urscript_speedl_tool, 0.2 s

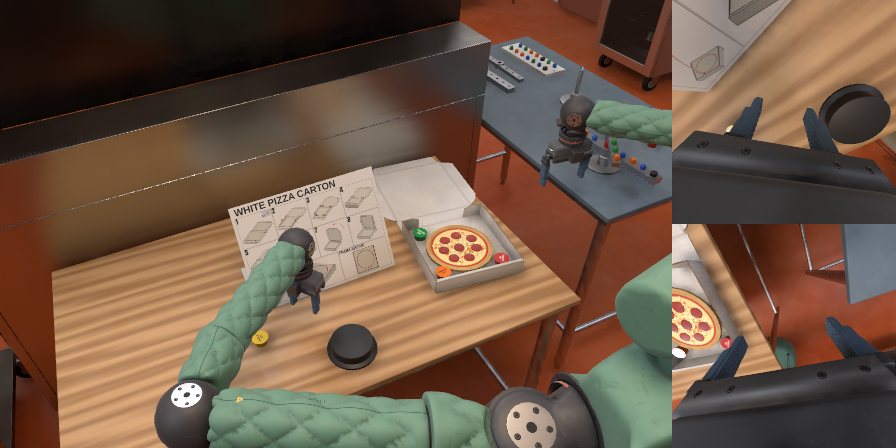R 588 1003 1318, 0 100 0, 97 0 26, 110. L -150 1122 983, 0 100 0, 87 0 -49, 58. Base. Camera 2023, -4 65 76, 100 6 0

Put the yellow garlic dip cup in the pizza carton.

speedl(in_tool([0.000, 0.000, 0.000, 0.00, 0.00, 0.00]), a=5) # right
rq_move(0) # right
speedl(in_tool([-0.205, -0.163, 0.005, 0.00, 0.00, 0.00]), a=5) # left
rq_move(121) # left
set_base([0.000, 0.000, 0.00])
